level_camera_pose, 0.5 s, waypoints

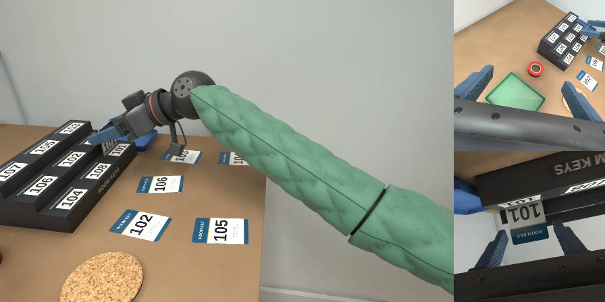R -249 259 539, -91 40 14, -15 0 -99, 73. L -333 127 130, -30 62 72, 93 4 36, 110. Camera 338, 0 50 87, 100 1 0
R438565385409540514485500401073 L417532283470562572593504536110

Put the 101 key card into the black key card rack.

R440563385409540514485500401090 L417532282470562572593504536110
